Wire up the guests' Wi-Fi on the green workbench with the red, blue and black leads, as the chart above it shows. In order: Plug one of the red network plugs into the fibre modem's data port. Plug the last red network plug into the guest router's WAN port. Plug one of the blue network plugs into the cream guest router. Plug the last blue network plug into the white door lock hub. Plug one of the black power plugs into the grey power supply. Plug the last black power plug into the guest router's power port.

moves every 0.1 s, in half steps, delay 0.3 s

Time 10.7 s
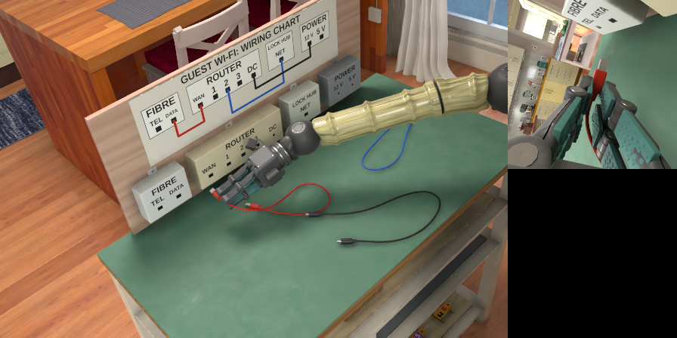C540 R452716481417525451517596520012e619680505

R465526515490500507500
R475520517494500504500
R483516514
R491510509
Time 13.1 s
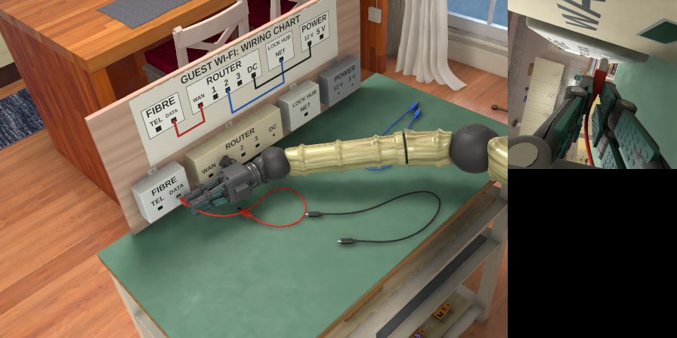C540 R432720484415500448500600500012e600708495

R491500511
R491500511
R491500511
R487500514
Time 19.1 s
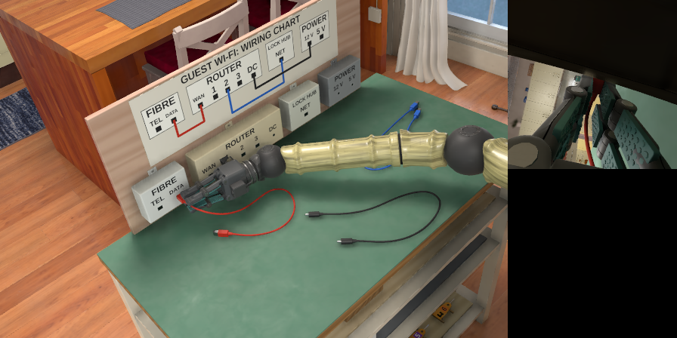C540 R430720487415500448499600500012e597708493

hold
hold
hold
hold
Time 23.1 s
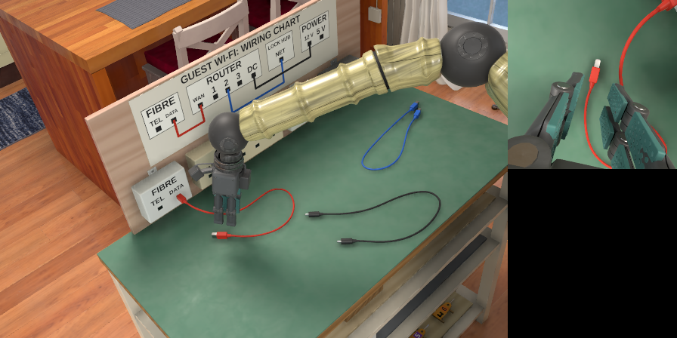C540 R454720470483599501515502599032e581629468

hold
hold
hold
hold
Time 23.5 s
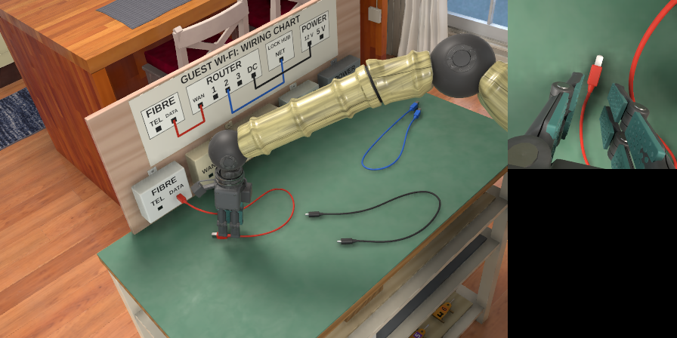C540 R454728471485599502513500599032e577634467

R497508497501498503489
R496514494501496503500
R497520497
R498524499
R500522500
R501514498
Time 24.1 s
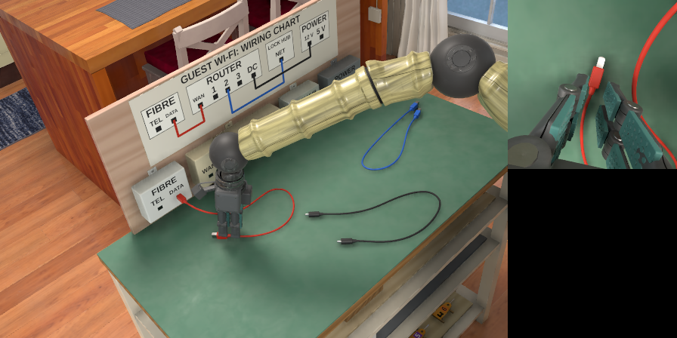C540 R453730470484599502512500599021e577635467

R501506498
R501504498500500500490
R500504500500500500479
hold
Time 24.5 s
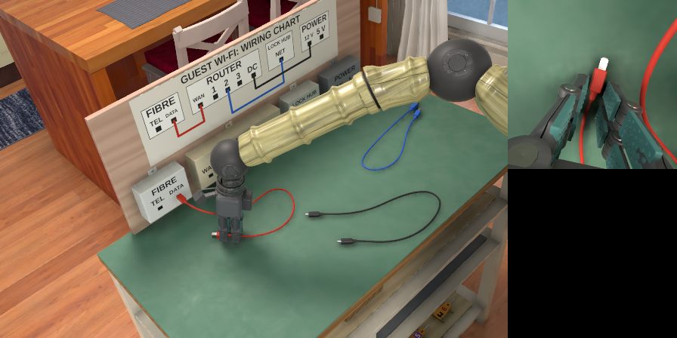C540 R453734470484599502512500599021e576636467

R500502500
hold
hold
R500498500
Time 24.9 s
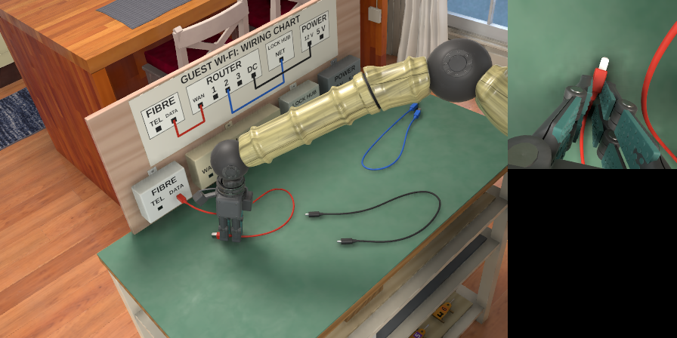C540 R453734470484599502512500599012e576636467

R500486500e500490504
R500470500e500472504
R500454500e500456500
R501448498e501452498
R500450500e503454499
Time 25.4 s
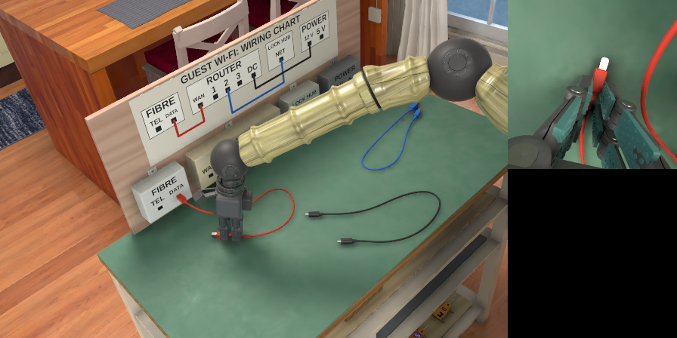C540 R453733470484599502512500599012e576636468

R500458500e500460500
R500460500e500462500
R500464500e500462500
R500462500e500460500
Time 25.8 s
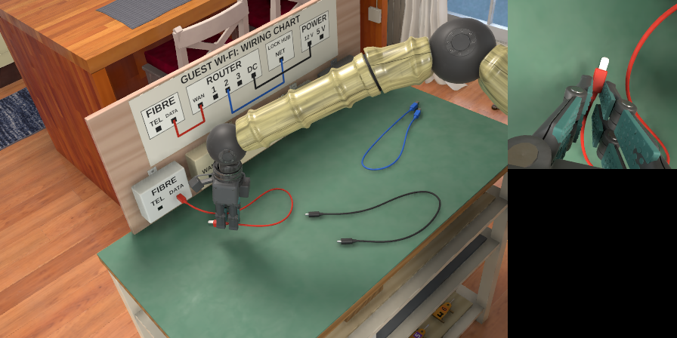C540 R453722470484599502512500599012e576625468

R500462500e500460500
R500468500e499464502
R500484500e499478502
Re499496502
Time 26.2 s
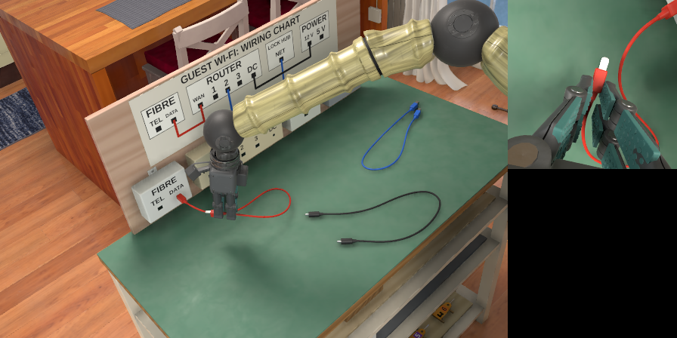C540 R453714470484599502512500599012e576617468

hold
hold
hold
R503492499495504506500
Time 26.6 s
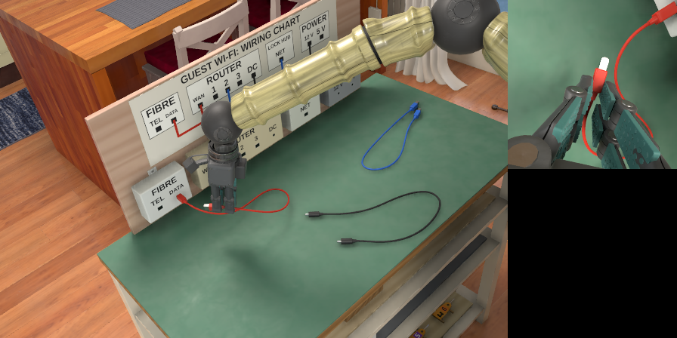C540 R453710470484599502512500599012e576612468

R505488502490508513500
R510488511479514521500
R512494518471522531500
R513500521466524533500
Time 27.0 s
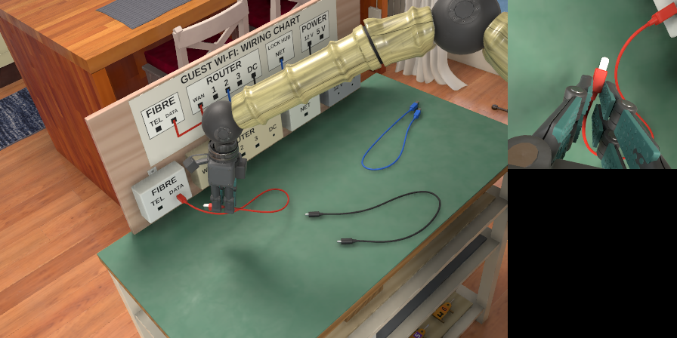C540 R453709470482598501513501599012e577612469

R513504521461522533500
R511508520459522532500e586578587
R512510523457520531500e584594581
R514512524456518531500e579608573
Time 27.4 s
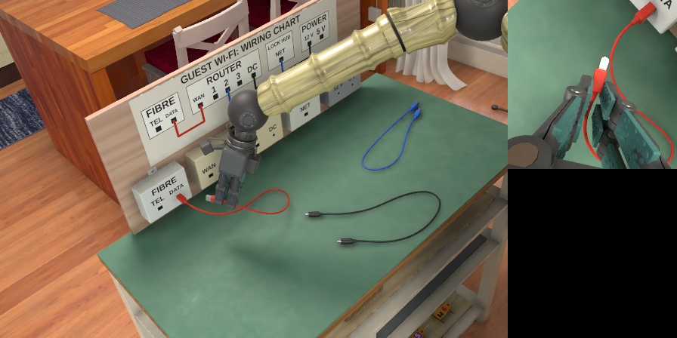C540 R455708473462592487524523594012e590614481

R512512523456518531500e583622565
R511512520455516528500e578640555
R510514522453514527500e569656542
R509514524451512526500e563648526
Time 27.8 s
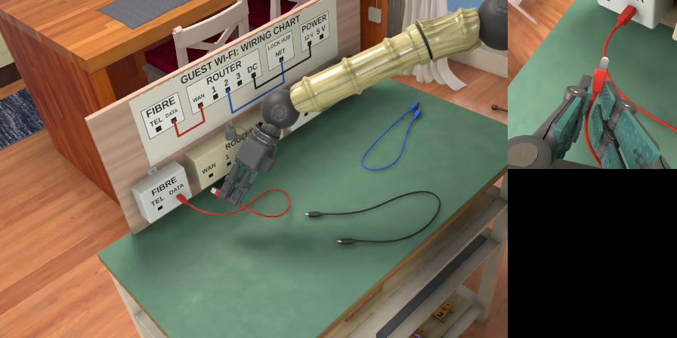C540 R458710478440573469529557577012e608632498

R509516524451512526500e553644513
R506516525451510526500e539642500
R500520529449506525500e524640486
R491524535454504523500
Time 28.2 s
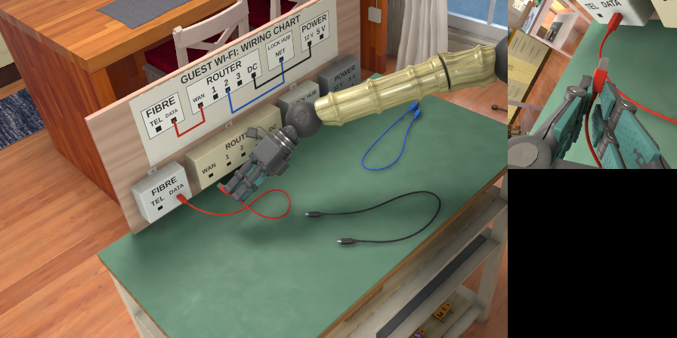C540 R460712483423546455522584549012e622662507

R481530538461502520500
R477528536472502514500
R477524531485502509500
R478520525491500505500
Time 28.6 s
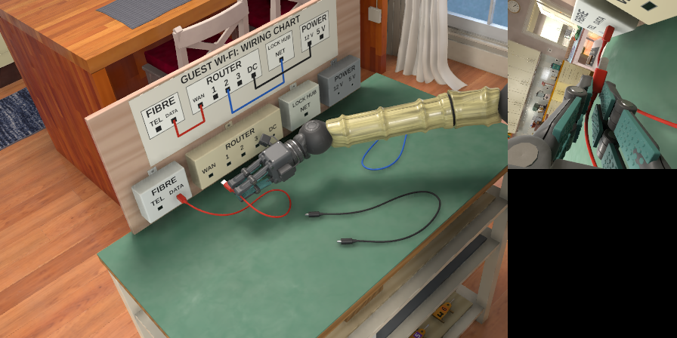C540 R460716489415514449507598516012e627690504

R483514519
R491508509
R499502502500502500500
hold
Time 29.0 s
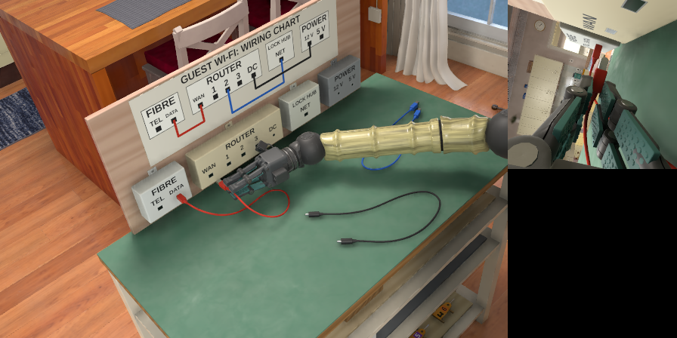C540 R456722497415500447500600501012e620703498

hold
hold
R498498499
hold
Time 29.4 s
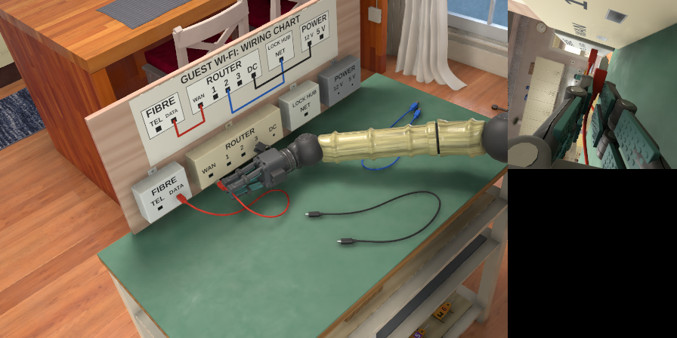C540 R455723498414500448499600500012e619704497

R496498498
R498498499
hold
hold
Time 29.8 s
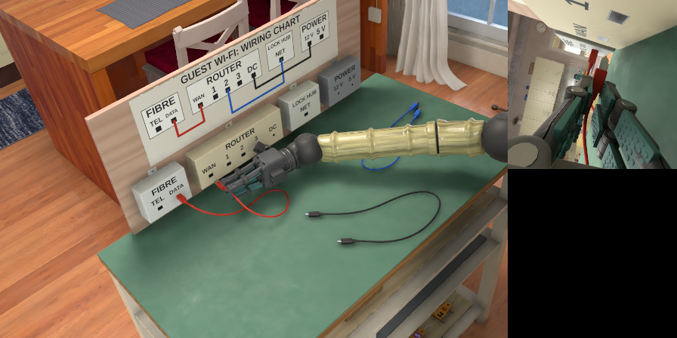C540 R454723498415500448500600501012e619704497

hold
R497498501
R496496505
R495494506
R495492506498498499500
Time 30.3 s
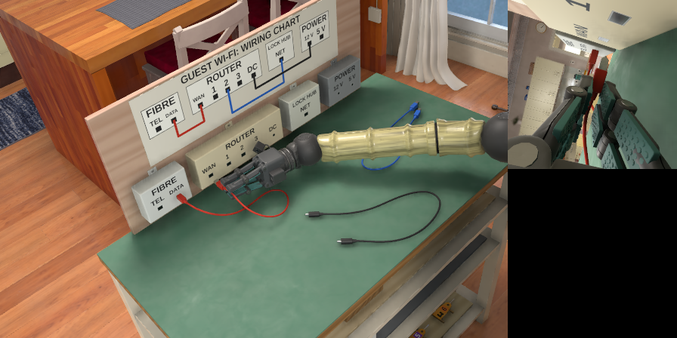C540 R454722498415500448500600501012e619704497

R495492506
R494496508
R494496508
R492496507
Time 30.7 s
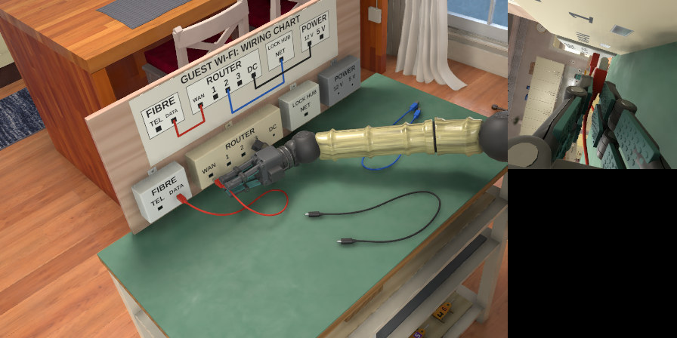C540 R453721499415500447500600500012e617703497

R492498507
R492500507
R492498507
R491498509
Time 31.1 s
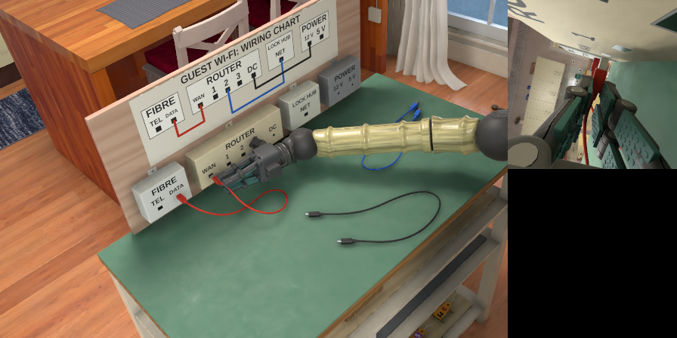C540 R452720501415500447500600500012e615702497

R491500511
R491500511
R488498512
R486498516
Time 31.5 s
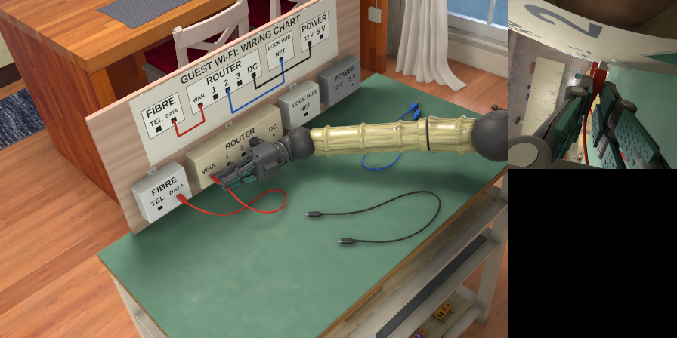C540 R450720503415500447500600500012e612701496

R484500517
R500502500500500500500
R498500499500504500500
hold
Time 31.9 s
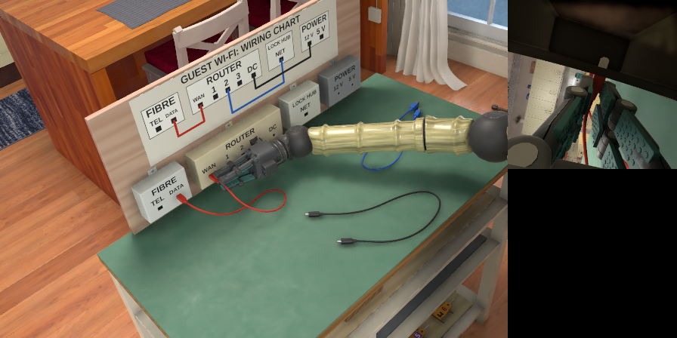C540 R449720504416500446500600500012e610700495

hold
hold
hold
hold
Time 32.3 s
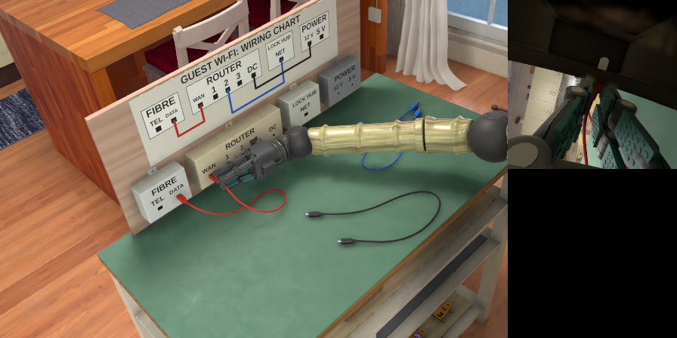C540 R449720504415500447499600500012e610701495

R500498500
hold
R501498498500502500500
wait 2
R500498500500500500520
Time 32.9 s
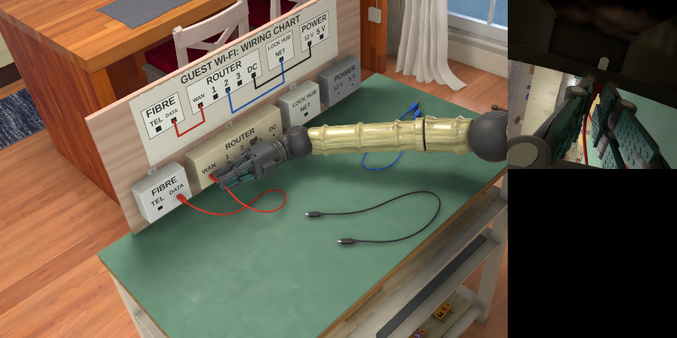C540 R449720504415500447500600500012e610701495

R502498501
hold
hold
hold
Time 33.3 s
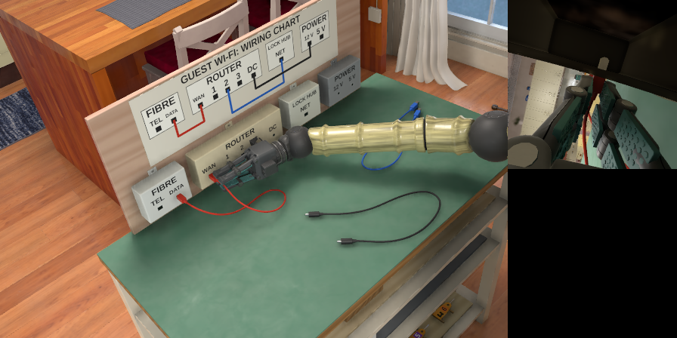C540 R449720504415500447500600500012e611701495

hold
hold
hold
R503502499
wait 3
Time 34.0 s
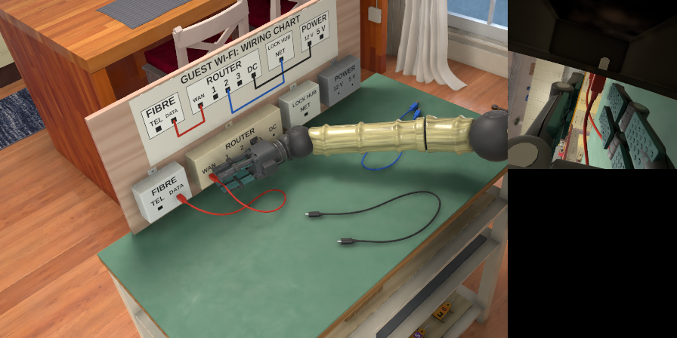C540 R450720504415500447500600500032e611701495

R514500504
R532498508501500498500
R559484500500500489500
R578468487501500478500
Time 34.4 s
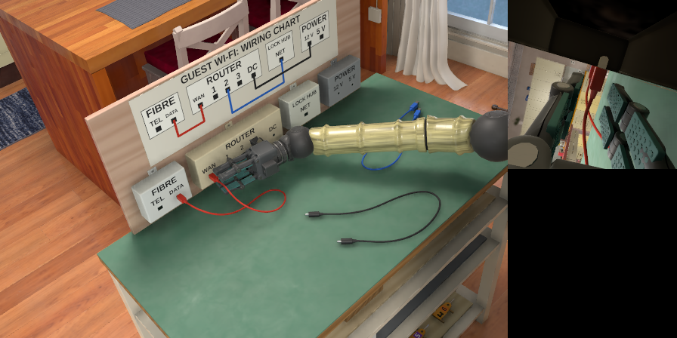C540 R450720504415500447500600500032e611701495

R589462487501502468500
R594464496501504459500e596378550
R598476520500504456500
R603490544503506455500
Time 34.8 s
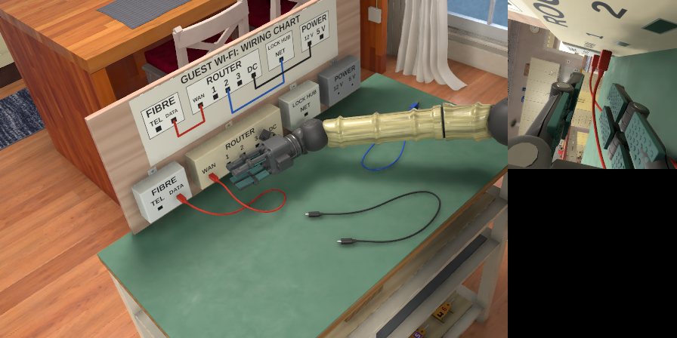C540 R461717503415507448508600500032e626694503

R605498560503508455500
R605500564503508455500e549366502
R604500566503510453500e540372494
R604500566505514454500e534376487
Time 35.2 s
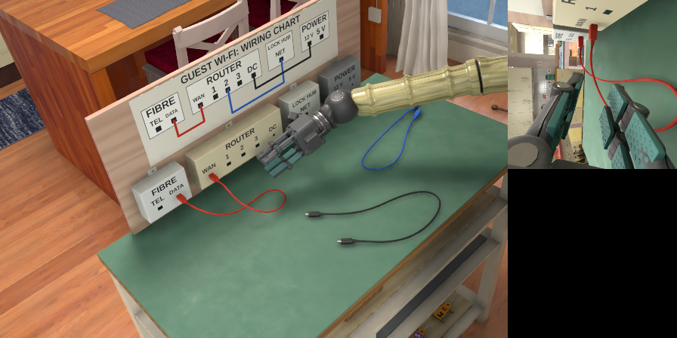C540 R483712507419533452538592499032e645666511

R604502566506516457500e526382481
R604502566506516457500e519392478
R604502566507518455500e510398474
R604502566509520456500
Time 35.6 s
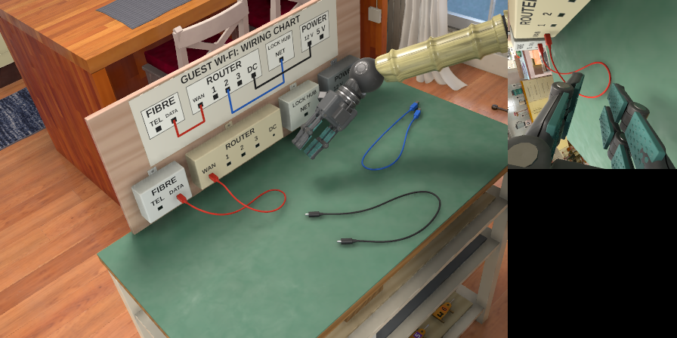C540 R506712521430559460566575496032e655639511

R604502566511520457500
R606502567512522457500
R604502566513524460500e485422465
R604502566513524460500e480434467
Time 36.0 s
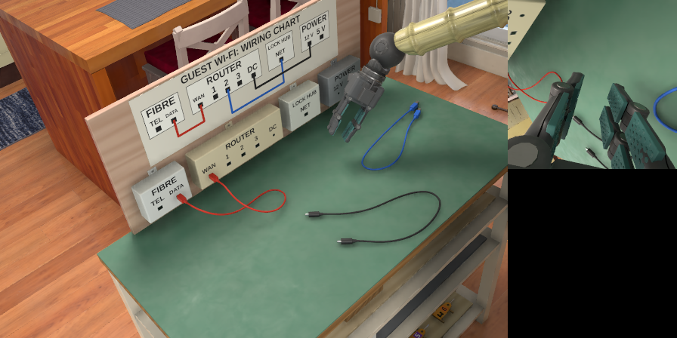C540 R529713535447580472584552487032e659617505

R606504567515524461500e471438467
R604504566519524462500e463440466
R604508566521526463500e454448466
R601512563521526463500e446460469
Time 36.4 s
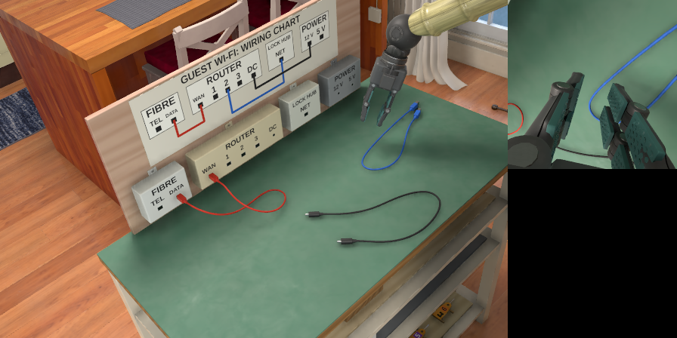C540 R552714549468594487593528475032e657601498

R584532553519524467500
R561554540519520473500
R535558524514514482500
R513544510509508491500
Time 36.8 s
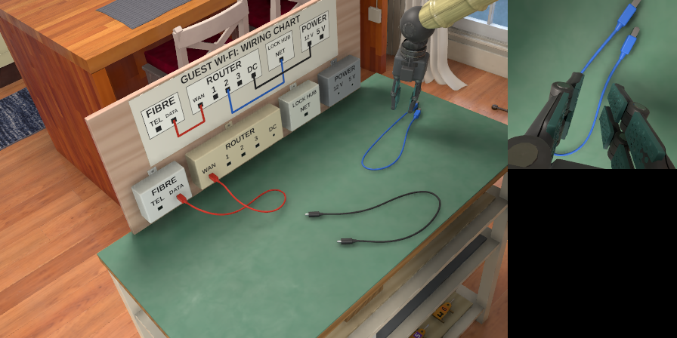C540 R575716563493600504591508459032e650591492

R504522502504502495500
hold
R500500500501500498500
hold
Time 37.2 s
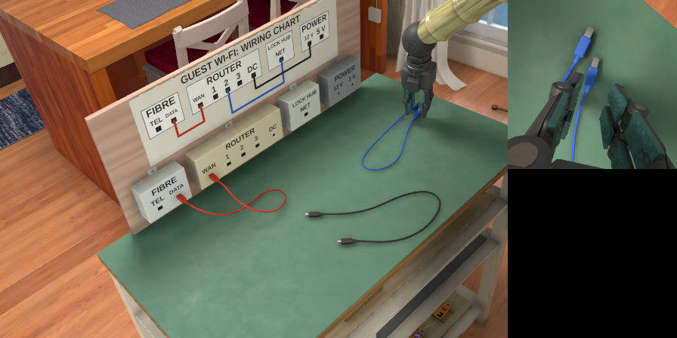C540 R584727569507599513586500450032e638592491

R498500499500500500489
R493504501
R488508503
R488512501
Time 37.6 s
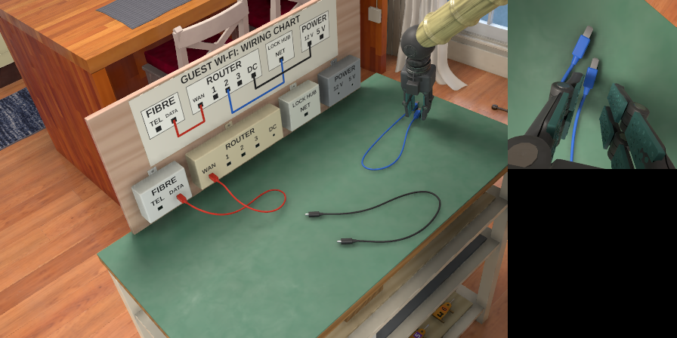C540 R584728569508599514586500450032e636592491

R496512500
R500514500
R500518500
R498518499e499512506
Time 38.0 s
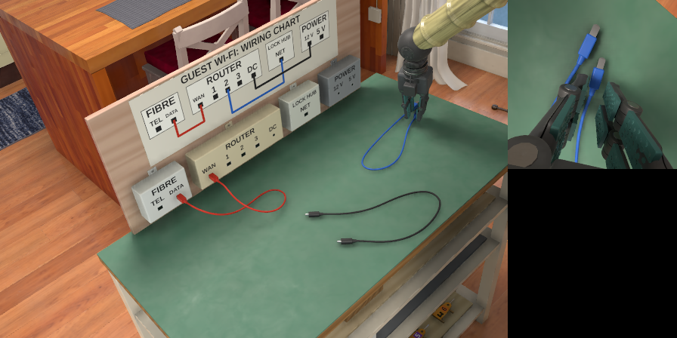C540 R582730570508599513586500450021e635594491

R498512499e502508505
R500506500e499504502
R500504500500500500479e497502501
Re500502500
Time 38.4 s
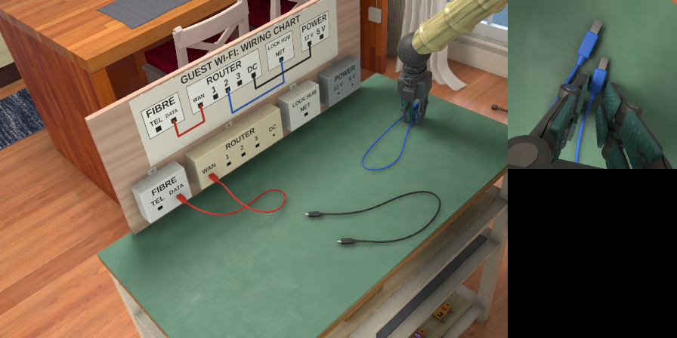C540 R582734570508599513586500450021e634596493

hold
hold
hold
hold
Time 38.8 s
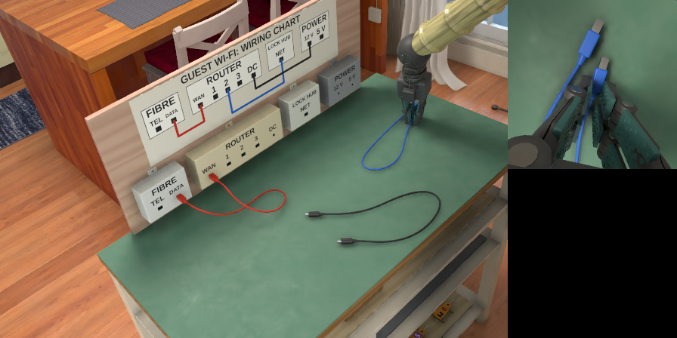C540 R582734570508599513586500450012e634597493

R503486499500498500500
R499466497497496503500
R487436494491490509500
R471420487486486518500e575482505
R440430473481478527500e582504517
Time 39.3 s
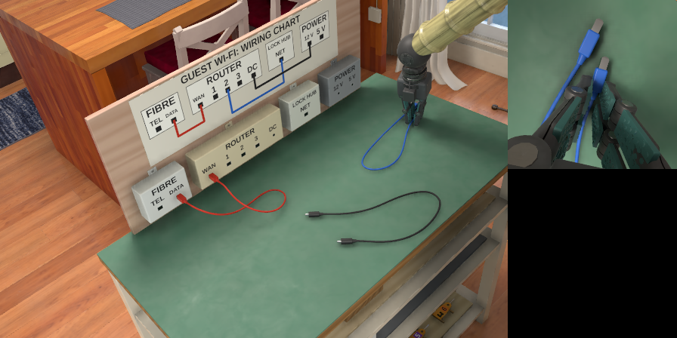C540 R582733570508599514587500450012e634596493

R411452460478472534500e575532529
R394470453478468540500
R390476451479468543500
R393480446480470546500
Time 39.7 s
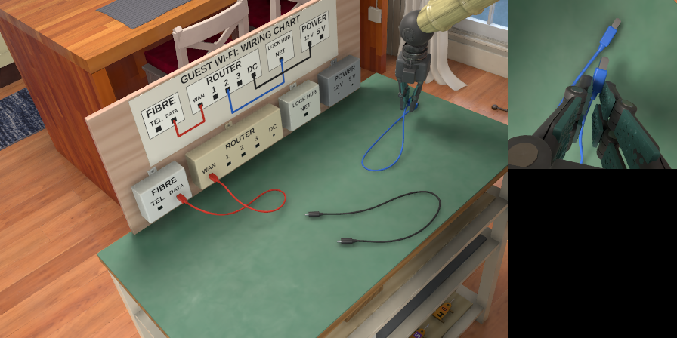C540 R575718566494600505591507460012e648593493

R394486444481472546500e539586539
R399492442486474546500e533594539
R402496439488474547500e524596535
R406500436490476548500
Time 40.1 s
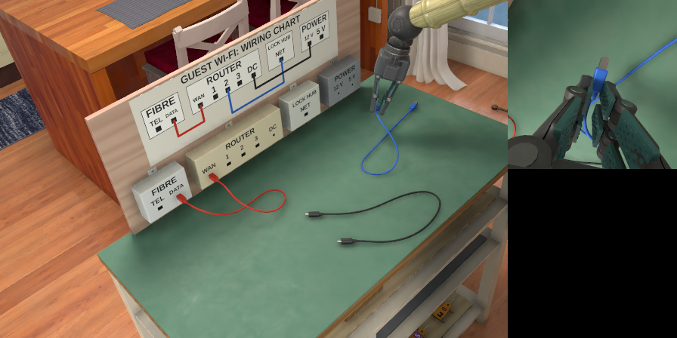C540 R552712556466593485593530480012e658605501

R409504435490480548500
R413508435490482546500
R416510434493482545500
R417510435495484546500e495620515
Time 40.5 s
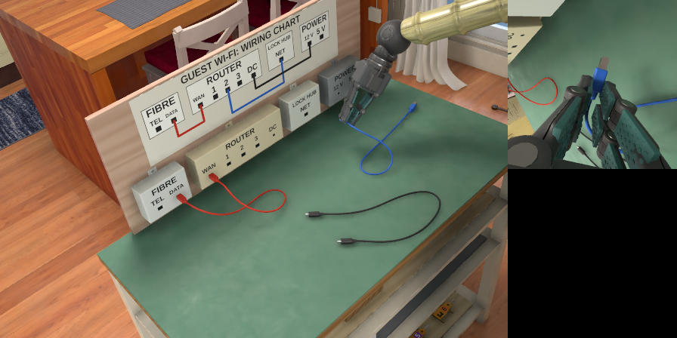C540 R530711543442575468581559493012e662624508

R418512433495488546500e491630511
R418514433497490547500
R418514433497490547500
R419514437497492547500
